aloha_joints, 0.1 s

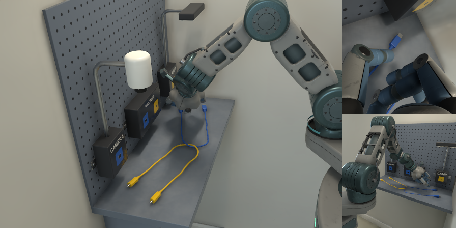R joints 46 -57 33 108 46 16 142, 628 -273 883, 32 -64 -70, -90 -44 -1, 25, tips 0 -24 158, -14 0 131, 0 20 158, 23 0 97. Torso joints 535. Base. Camera 208 717 1464, 38 -78 -50, -91 -40 -7
[0.810, -0.994, 0.575, 1.886, 0.804, 0.287, 2.472, 0.16, 0.000, -0.024, 0.158, -0.014, 0.000, 0.131, 0.000, 0.020, 0.158, 0.023, 0.000, 0.097, 0.535, 0.000, 0.000, 0.000]

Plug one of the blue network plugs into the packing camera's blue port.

[0.816, -0.960, 0.654, 1.847, 0.821, 0.199, 2.463, 0.16, 0.000, -0.024, 0.158, -0.016, 0.000, 0.129, 0.000, 0.021, 0.158, 0.023, 0.000, 0.099, 0.535, 0.000, 0.000, 0.000]
